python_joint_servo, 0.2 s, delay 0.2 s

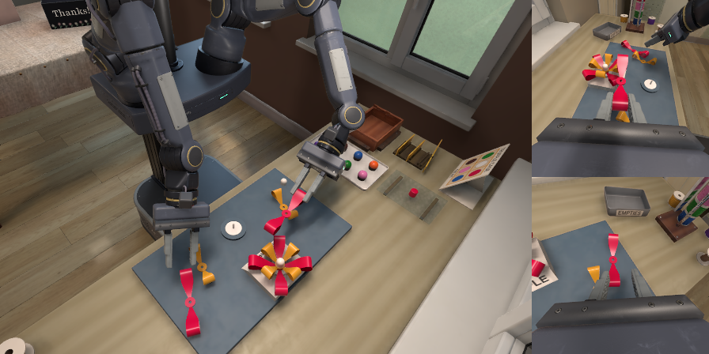R joints -4 48 -23 105 62 -26 124, 557 -379 93, 49 -47 -74, -46 -86 24, 39. L joints -6 69 1 65 51 46 66, 627 -73 127, 12 -83 -55, -99 -14 0, 26. Torso joints 532. Base. Camera 890 -520 738, -44 51 -74, 71 70 7
right.servo_j([-0.076, 0.844, -0.410, 1.828, 1.081, -0.461, 2.157])
right.gripper.move(0.039)
left.servo_j([-0.103, 1.211, 0.014, 1.129, 0.898, 0.807, 1.145])
left.gripper.move(0.026)
torso.move(0.532)
base.move(0.000, 0.000, 0.000)

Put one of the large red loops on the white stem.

right.servo_j([0.206, 0.867, -0.137, 1.966, 0.470, -0.813, 2.711])
left.servo_j([-0.173, 1.305, 0.064, 1.150, 0.895, 0.751, 1.078])
left.gripper.move(0.022)
